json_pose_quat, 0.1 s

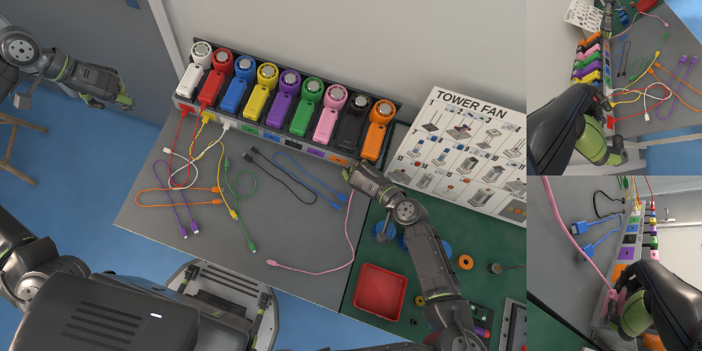R 566 -285 30, 69 6 -72, 0 100 8, 5, tips 18 33 106, 19 61 108, 7 46 63, -11 43 56, -22 42 51. L 429 336 223, 0 -1 -100, -28 96 -1, 26, tips 16 -19 106, 16 -75 107, 6 -44 74, -10 -40 66, -21 -39 59. Base. Camera 167 -133 951, 30 10 -95, 35 -94 1
{"right": {"position": [0.566, -0.285, 0.030], "rotation": [0.373, 0.013, 0.927, 0.037], "gripper": 0.005, "thumb": [0.018, 0.033, 0.106], "index": [0.019, 0.061, 0.108], "middle": [0.007, 0.046, 0.063], "ring": [-0.011, 0.043, 0.056], "little": [-0.022, 0.042, 0.051]}, "left": {"position": [0.429, 0.336, 0.223], "rotation": [0.002, -0.139, 0.990, -0.004], "gripper": 0.026, "thumb": [0.016, -0.019, 0.106], "index": [0.016, -0.075, 0.107], "middle": [0.006, -0.044, 0.074], "ring": [-0.010, -0.040, 0.066], "little": [-0.021, -0.039, 0.059]}, "base": [0.000, 0.000, 0.000]}

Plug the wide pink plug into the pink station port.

{"right": {"position": [0.572, -0.285, 0.031], "rotation": [0.365, 0.013, 0.930, 0.049], "gripper": 0.000, "thumb": [0.021, 0.060, 0.088], "index": [0.024, 0.036, 0.089], "ring": [-0.010, 0.043, 0.056]}, "left": {"position": [0.430, 0.336, 0.222], "rotation": [0.001, -0.139, 0.990, -0.004], "ring": [-0.010, -0.040, 0.065], "little": [-0.022, -0.039, 0.059]}}
